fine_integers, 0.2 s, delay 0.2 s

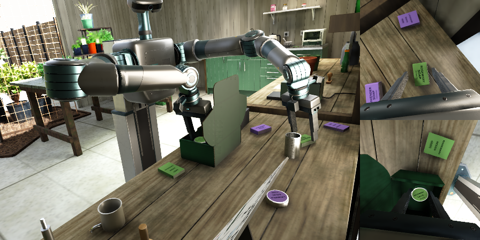R 478 -206 68, 0 26 -97, -100 0 0, 54. L 773 73 40, 12 23 -97, 88 -47 0, 80. Base. Camera 941 -881 449, -60 73 -34, 79 61 -9
47801,-20611,6840,-20855,20781,2804,5439,77289,7271,3968,-25546,-15415,-3366,7999,0,0,0

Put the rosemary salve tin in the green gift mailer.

47763,-20585,2490,-20837,20770,2750,4446,77327,7285,1977,-25582,-15394,-3378,7999,-4,3,-5
